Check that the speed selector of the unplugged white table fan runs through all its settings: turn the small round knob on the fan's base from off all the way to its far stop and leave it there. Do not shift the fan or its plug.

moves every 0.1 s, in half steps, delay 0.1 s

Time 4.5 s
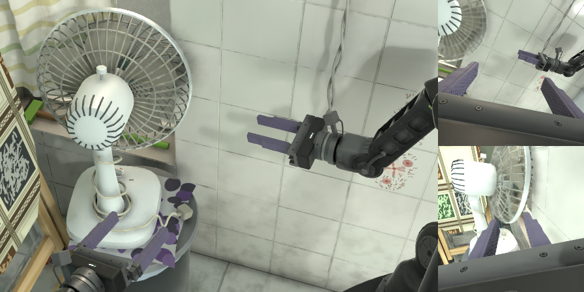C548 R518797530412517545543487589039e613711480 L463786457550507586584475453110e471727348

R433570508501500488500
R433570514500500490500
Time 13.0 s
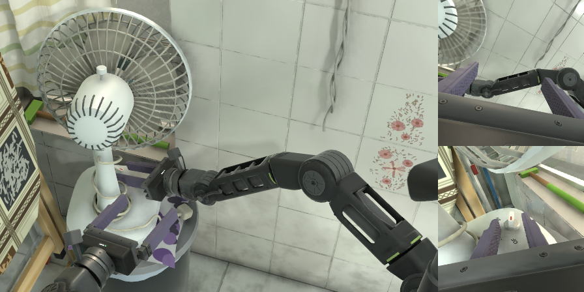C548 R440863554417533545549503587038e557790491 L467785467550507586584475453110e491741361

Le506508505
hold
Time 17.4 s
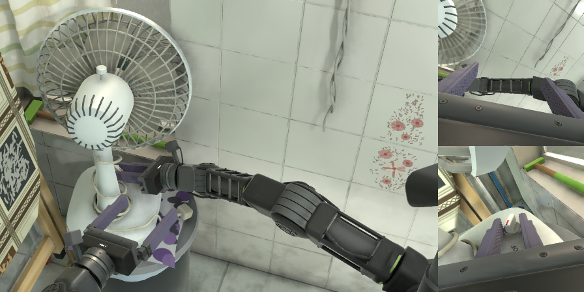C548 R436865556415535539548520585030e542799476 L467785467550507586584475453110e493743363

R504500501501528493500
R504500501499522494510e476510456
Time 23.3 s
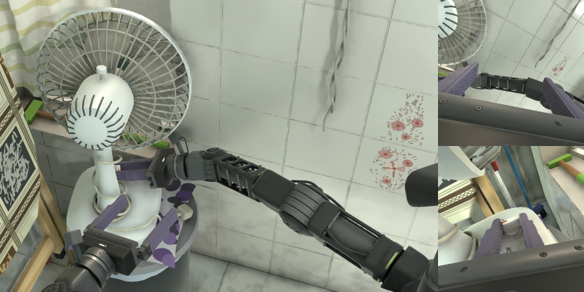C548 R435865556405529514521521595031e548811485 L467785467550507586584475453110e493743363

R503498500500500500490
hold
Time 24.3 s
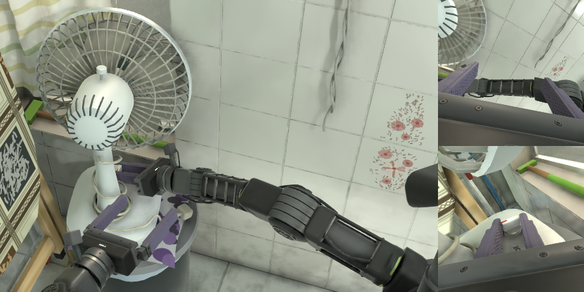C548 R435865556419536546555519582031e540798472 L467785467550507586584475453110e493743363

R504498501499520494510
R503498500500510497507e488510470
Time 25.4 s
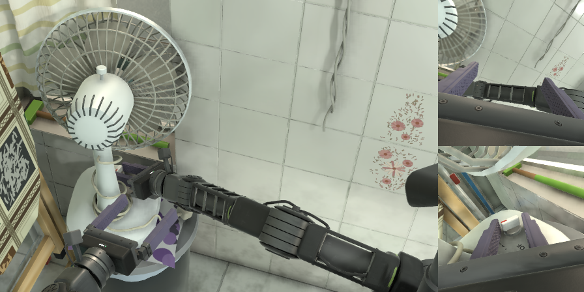C548 R436865556426538556565518574038e535799462 L467785467550507586584475453110e493743363

R500496500501478506500
R500496500501468508500
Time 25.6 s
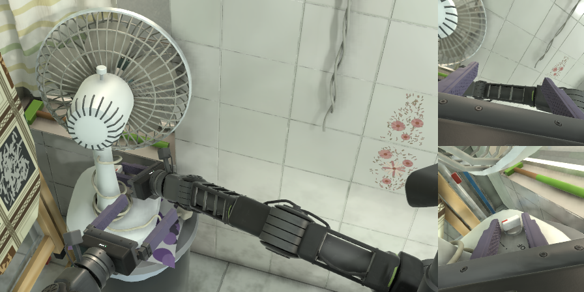C548 R436865556424538553563518576038e536799464 L467785467550507586584475453110e493743363

R500496497501464508500
R502498497501462508500
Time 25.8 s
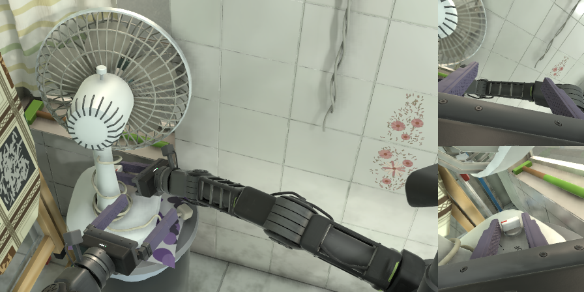C548 R435865556418535545553519583038e539799470 L467785467550507586584475453110e493743363

R501498496500462510486
R502500497499466507500
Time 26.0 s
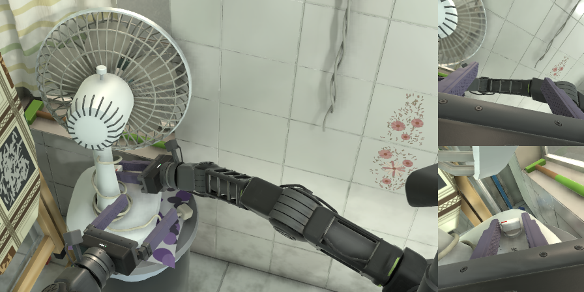C548 R435864556411532533540520589038e542801476 L467785467550507586584475453110e493743363

R502498497501472506500
R502498497500484503500
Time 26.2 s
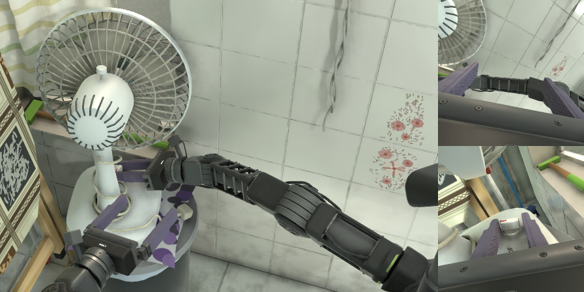C548 R435865556407530521528521594038e545807482 L467785468550507586584475453110e493743363

hold
hold
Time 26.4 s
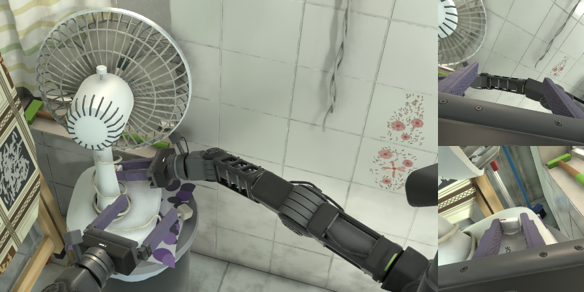C548 R435865556405529514521521596031e547811485 L467785468550507586584475453110e493743363

R502496501499500502490
R502496501499500502490
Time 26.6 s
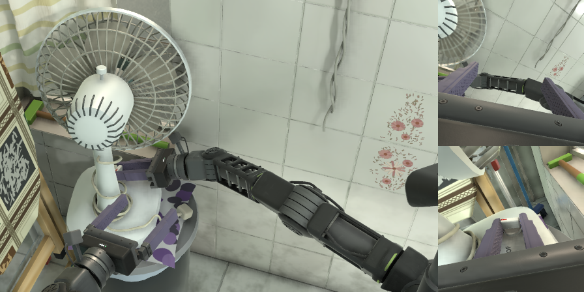C548 R435865556405529514521521596031e547811485 L467785468550507586584475453110e493743363

R502496501500502500490
R502496501500514497500
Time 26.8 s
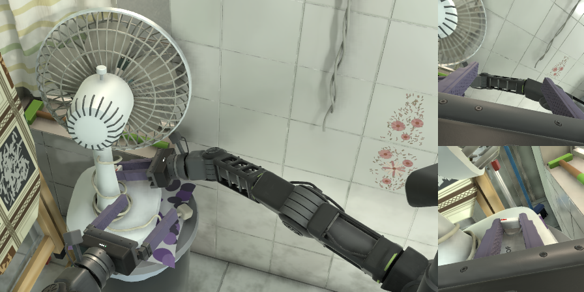C548 R435865556405529514520521596031e548812485 L467785467550507586584475453110e493743363

R500496503499526494500
R502496504499532494500e472450451
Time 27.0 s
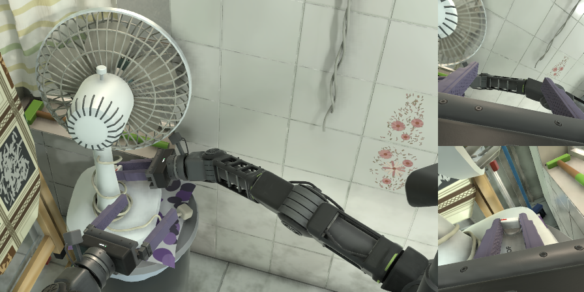C548 R435865556406529518525521595031e546808483 L467785468550507586584475453110e493743363

R503496502499536492500
R502496504499538492500
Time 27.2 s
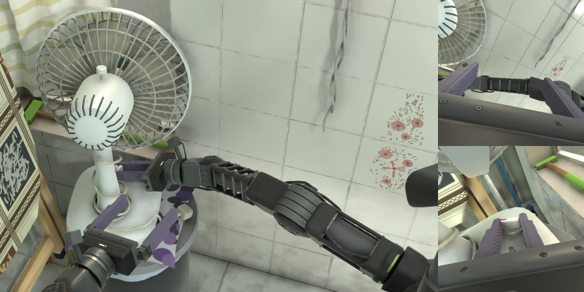C548 R435865556410532529536521591031e543803478 L467785467550507586584475452110e493743363

R503496502499536492500
R503498502499530494500
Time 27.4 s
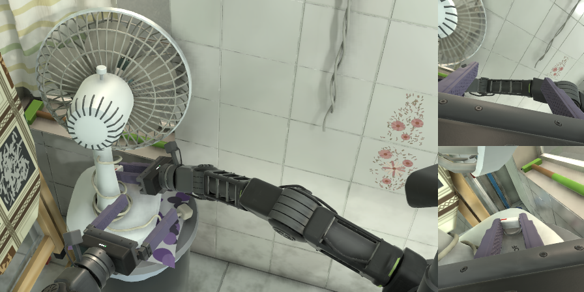C548 R435865556416535542550520584031e540799472 L467785467550507586584475452110e493743363

R503496502499524494510
R502496501500512497507
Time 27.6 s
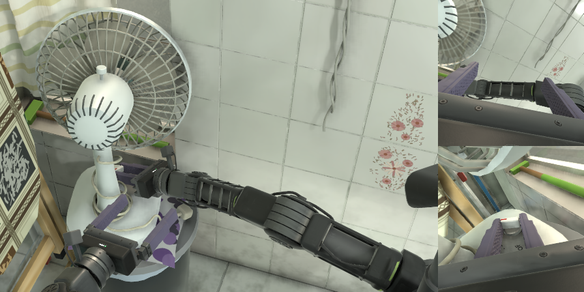C548 R436865556423537551560519578031e537798466 L467785467550507586584475453110e493743363

hold
hold
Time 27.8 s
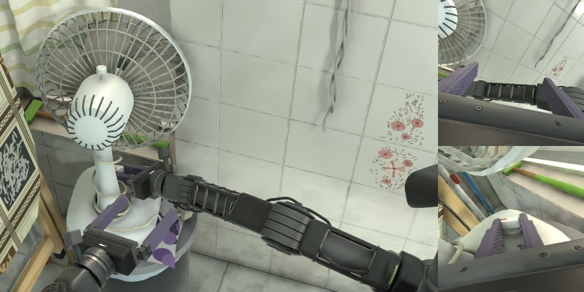C548 R436865556426539555565518574031e536798464 L467785468550507586584475453110e493743363

R502496501
hold
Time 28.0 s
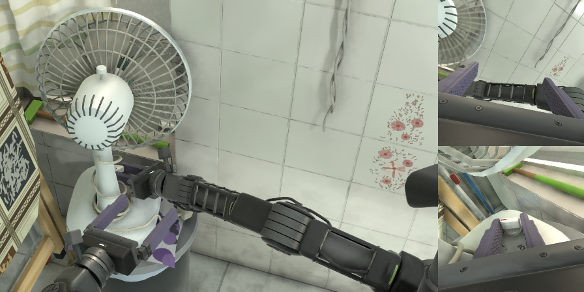C548 R436865557426538555565518574038e536798464 L467785468550507586584475453110e493743363

hold
hold
hold
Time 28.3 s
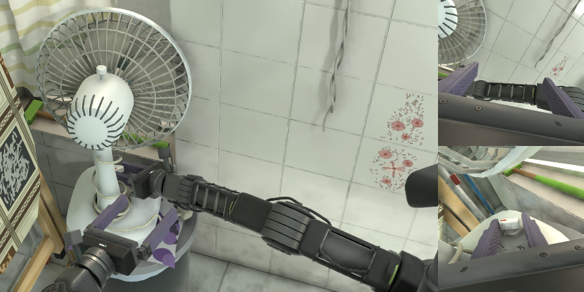C548 R436865557426538555565518574038e536798464 L467785467550507586584475453110e493743363

R501500498500492503500
R501500498501480506500
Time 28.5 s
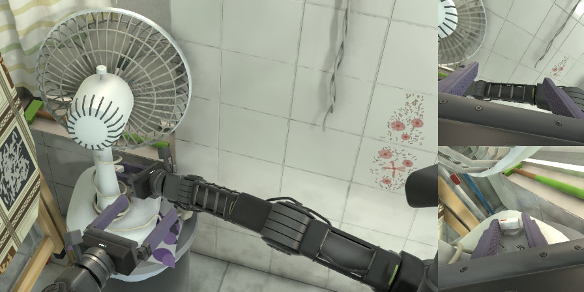C548 R435865556425538555564518575038e536798464 L467785467550507586584475453110e493743363

R501498498501470506500
R500496497499464507500e530512559
